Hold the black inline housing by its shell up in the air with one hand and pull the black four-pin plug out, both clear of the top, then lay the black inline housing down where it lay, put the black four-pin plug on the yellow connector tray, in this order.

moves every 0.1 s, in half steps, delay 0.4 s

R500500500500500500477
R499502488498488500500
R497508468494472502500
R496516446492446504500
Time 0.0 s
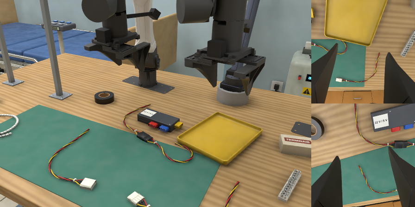C527 R485562423501600501582499443075 L542562390500600502580501440075

R499524422492420504500
R502536398492396506500
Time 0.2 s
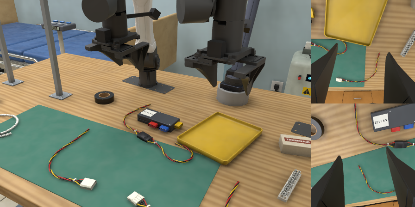C527 R486562423501600501582499443052 L542562390500600502580501440075

R505548386492378508500
R505560380492368508500
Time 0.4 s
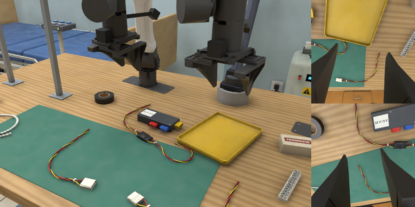C527 R485563422501600501585499448052 L542562390500600502580501440075

R505570382490364510500
R505584396494364508500
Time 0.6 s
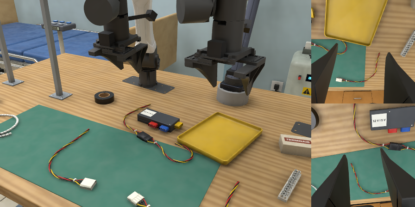C527 R486565417501600500593499465052 L542562390500600502580501440075

R504600418498370506500
R503602440500382506500
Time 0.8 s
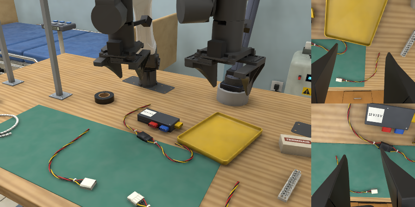C527 R487568410501600499600499491052 L542562390500600502580501440075

R502596464502400504500
R499582488506424504500
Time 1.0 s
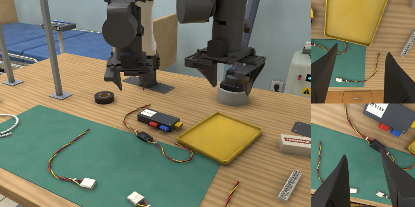C527 R489574403500600499598500520052 L542562390500600502580501440075

R498560500506450504500
R498538502
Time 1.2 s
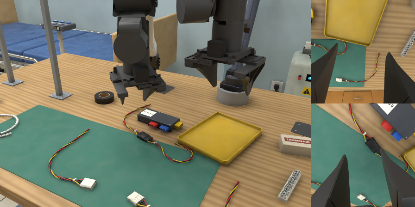C527 R490579398500600498589501545052 L542562390500600502580501440075

hold
hold
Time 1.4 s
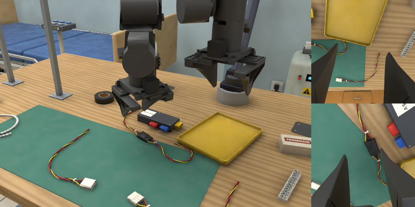C527 R490585398500600499579501562052 L542562390500600502580501440075

hold
R504512496500494502490
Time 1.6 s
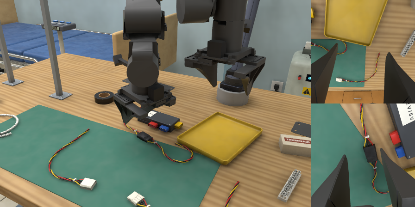C527 R490588398500600500573500568052 L542562390500600502580501440075

R521516483488500497500
R541524470478502493500
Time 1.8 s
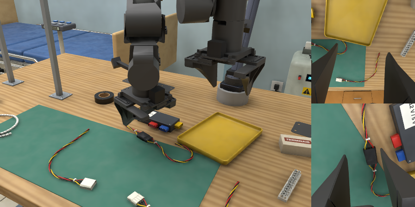C527 R490589398499600500572500570052 L542562390500600502580501440075

R549542468474502493500
R551554476476502491500
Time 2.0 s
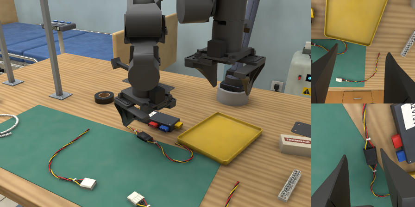C527 R490589398499600500571501570045 L542562390500600502580501440075

R539554488484502491500
R524548501494502494500
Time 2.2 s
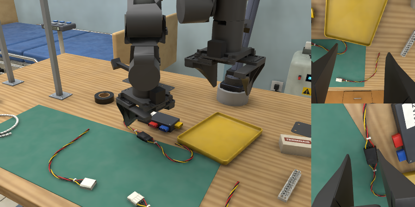C527 R491590397499600498571502570042 L542562390500600502580501440075

R514530501
R510520500498502498500
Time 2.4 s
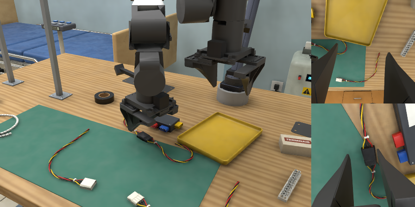C527 R494594397500600496571503570042 L542562390500600502580501440075

hold
hold
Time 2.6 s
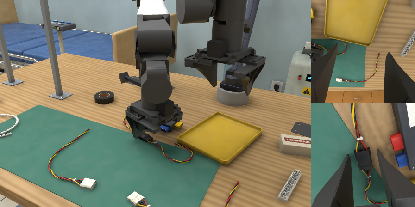C527 R496598397502600494571503570042 L542562390500600502580501440075

R508518500498500498460
R508518500498500498460
R508518502498500496460
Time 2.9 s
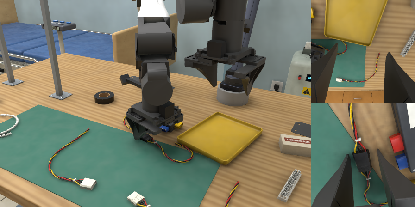C527 R496598397501600494571503570042 L542562390500600502580501440075

hold
hold
hold
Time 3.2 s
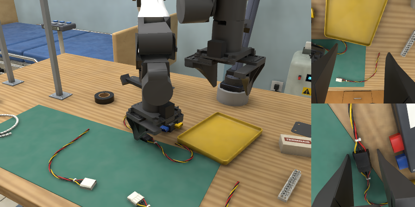C527 R495598396500600493571505570029 L542562390500600502580501440075

R513510513504500494500 L498498500502504504475
R513494515506500494500 L494496502505512512500
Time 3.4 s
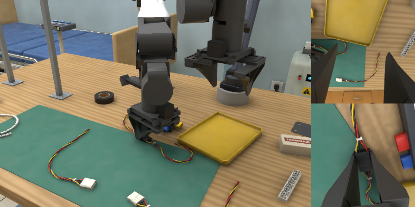C527 R495598396500600492571506570023 L542562390500600502580501440075

R513476513 L488490499507524524500
R516456511504498492500 L482484497508538536500
R516440503501496488500 L476474489508552550500
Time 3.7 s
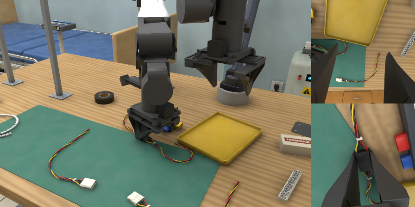C527 R495598396500600492571506570023 L542562390500600502580501440075

R514426491491490484500 L467464479505566564500
R517418479477484477500 L457458468499580580500
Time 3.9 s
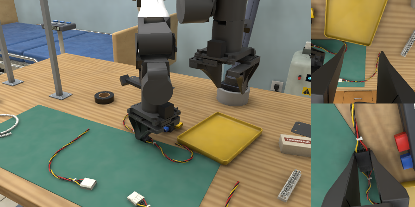C527 R495598396500600492571506570023 L541562390499600502579502438050

R517412471461476468500 L450458460490594592500
R522402459444468462500 L442456451476604603500
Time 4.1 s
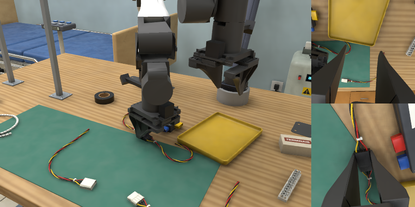C527 R496597397501600495571503570023 L541562390493600505573509432050

R520392451428460455500 L436452445461610612500
R522388447412450454500 L432448443443614618500
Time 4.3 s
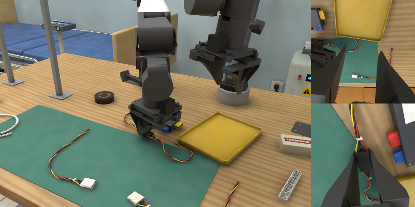C527 R496594396504600493570502571023 L539559388480598508562519423050

R527378439396440455500 L430444441427612623500
R529370433384432463500 L430438441413608624500
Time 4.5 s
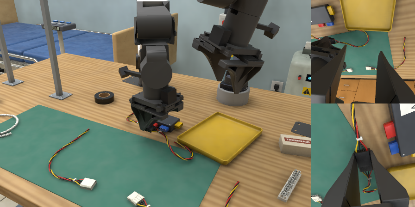C527 R497587394512598484567504574023 L538557385464592511542527413050

R529362429373428470500 L428432443398602626500
R529356429365424482500 L430426445384594625500
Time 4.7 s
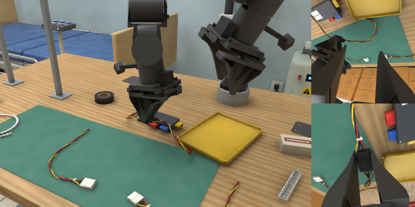C527 R497581393522593471562509578023 L536556381446583514516527405050

R529354431360424494500 L434420449372588627500
R529362433356426506500 L440424455362578624500
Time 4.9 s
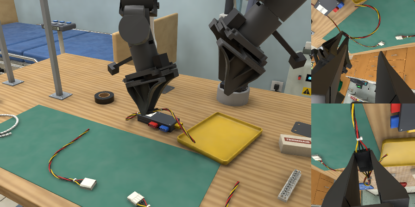C527 R498574391534582455555521581023 L533554377431570517490513401050

R527378435357428514500 L444434458359570620500
R525394439359432522500 L449444468361558612500
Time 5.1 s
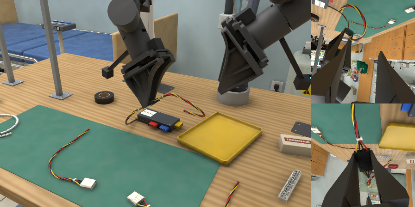C527 R498567387546567441546539580023 L530552373419555519471489405050

R522406447363438530500 L455448478367548604500
R520428455374444533500 L460454494378538593500
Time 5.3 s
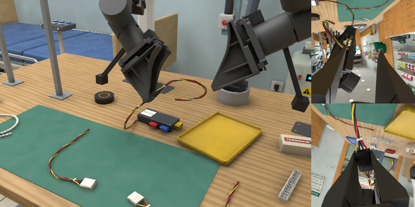C527 R499561384556549433537558572023 L527551370411540521462459417050

R518452465392454533500 L466462511392532581500
R515460471407462530500 L473470519409526568500
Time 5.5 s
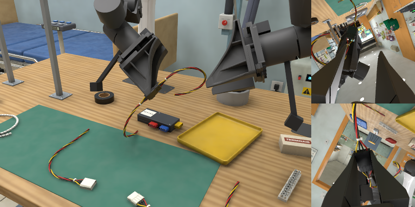C527 R500556380564531430526577558023 L525551367406525525465431437050

R509458470421470529500 L479476523428520555500
R505464474439478521500 L485488521446516540500
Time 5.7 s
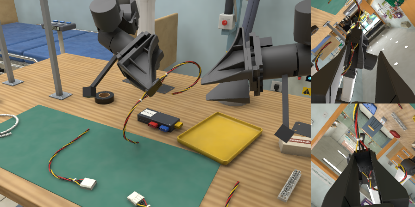C527 R501553376571516431516591538023 L521551365405515529474412459050

R501472478457486516500 L491498522465512524500
R497472480470490511500 L495504520479508513500
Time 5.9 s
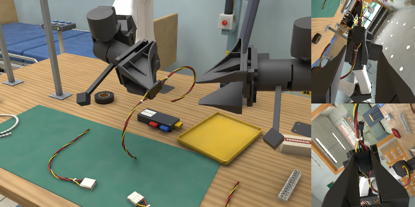C527 R502552373576508436508597521023 L519552366406508532485404478050

L499506516488506507500
hold
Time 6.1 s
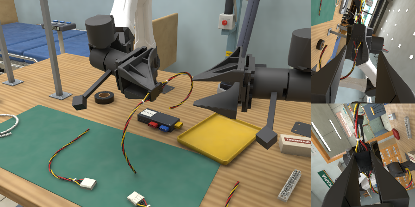C527 R502552371579503439503599510023 L518552366406503534493401491050

hold
R494488494
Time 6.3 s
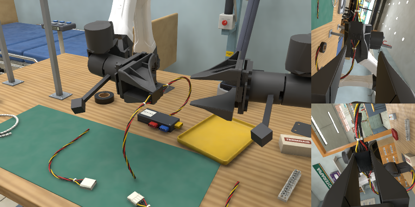C527 R503551370581501441501600503023 L517551367407501536497400497050

hold
R492490492492500504500
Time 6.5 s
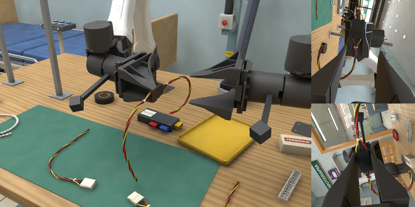C527 R503550369581500442500600500023 L517551367407501536499400499050

R492490492
hold
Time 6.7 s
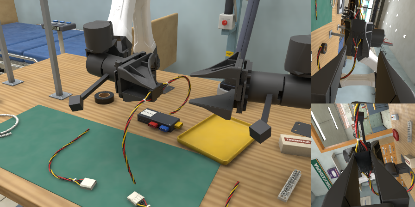C527 R503550369581500442500600500023 L517551367407501536499400500050

hold
hold
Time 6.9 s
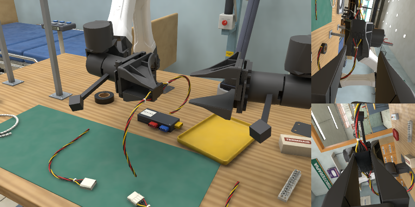C527 R503550370582500442500600500023 L517551367407501536499400500050

hold
hold
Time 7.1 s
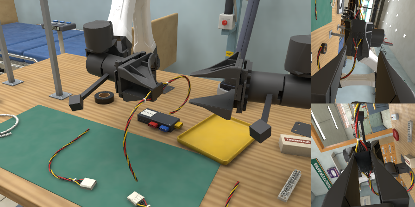C527 R503550369582500442500600500023 L517551367407501536499400500050

hold
hold
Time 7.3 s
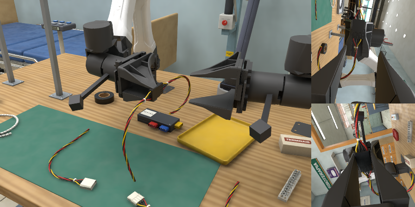C527 R503550369581500442500600499023 L517551367407501536499400500050

hold
hold
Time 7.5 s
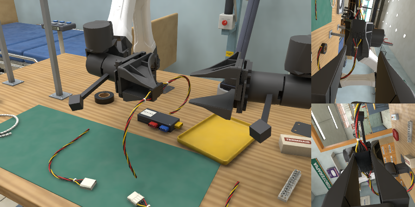C527 R503550369581500442500600499023 L517551367407501536499400500050

hold
hold
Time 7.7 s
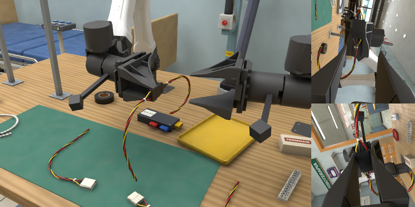C527 R503550369581500442500600499023 L517551367407501536499400500050

hold
hold
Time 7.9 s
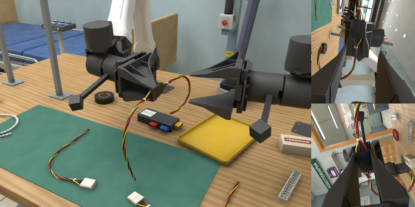C527 R503550369581500442500600499023 L517551367407501536499400500050

hold
L490506506508500506496
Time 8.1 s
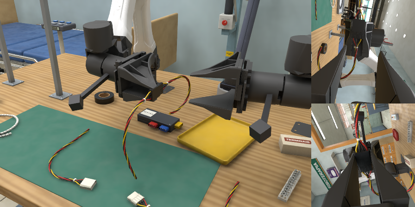C527 R503550369581500442500600499023 L517551367407501536499400500050

L476500501515498513500
L456498504523498517500
L440496509527498517500
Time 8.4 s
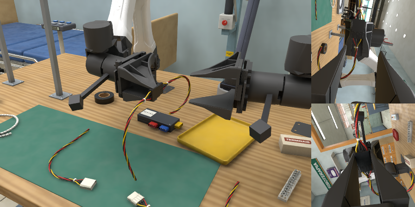C527 R503550369581500442500600499023 L517551367407501536499400500050

L437490517523500515500
L439480519517500515500
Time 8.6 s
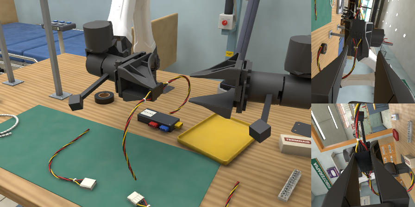C527 R503550369581500442500600499023 L516551367407499536501400499046

L453476516509500512500
L468484511506500506500
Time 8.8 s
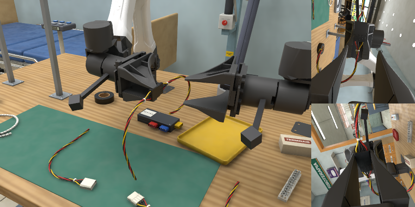C527 R503550369581500442499600499023 L513554368407496536501400492046

L480494505
L486496499502498500500
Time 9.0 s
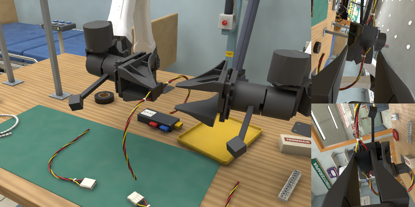C527 R503550369581500442499600499023 L508556370407493537502401486046

hold
hold
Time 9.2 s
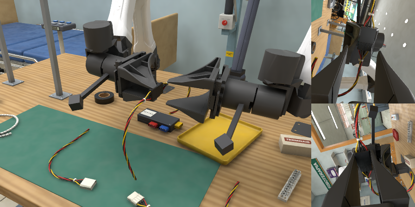C527 R503550369581500442499600499023 L506554372408491537504401485046

L482496501500498500500
L478494505498500500497
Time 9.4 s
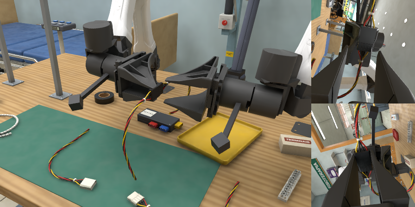C527 R503550369581500442499600499023 L506554372408491537504401485046

L474494507496500500500
L474496507494500500494
hold
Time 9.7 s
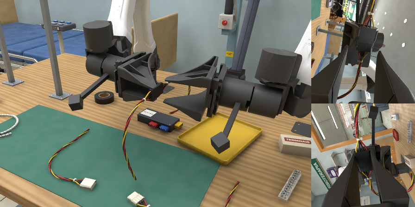C527 R503550369581500442499600499023 L506554372408491537504401485046

L484504499496498498462
hold
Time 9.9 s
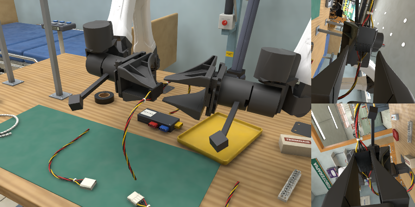C527 R503550369581500442499600499023 L504553373408490538505401485043

R494494494
hold
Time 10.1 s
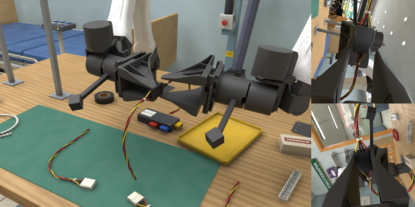C527 R503550369581500442499600499023 L503552373408490538505401486038

R490496492496502502500 L490500502498502500500
R467498481500516500500 L501502530498516500500
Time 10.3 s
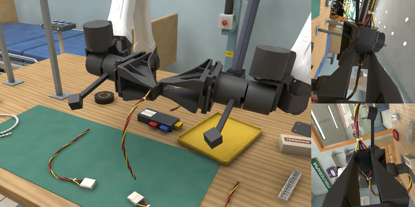C527 R503550369581500442499600498023 L503553374408491538504401486022

R439502469502534500500 L511504563496532500500
R408504456504550498500 L520504595494548500500
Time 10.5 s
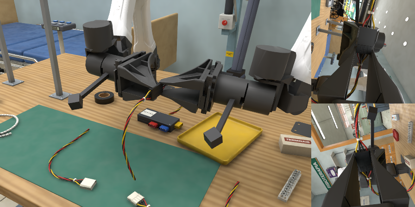C527 R503549369581500442499600498023 L503553374408491538504401487022

R376504445504566498500 L529504623492562500500
R349504437504578498500 L538504646490574502500
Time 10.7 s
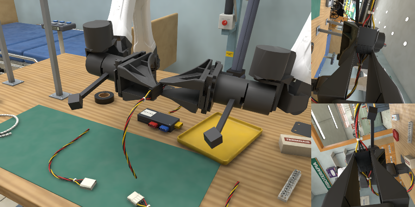C527 R502550369581500442499600498023 L503553374408491538504401487022

R327504430504590498500 L547506666488584501500
R311502428504598498500 L554506679486590501500
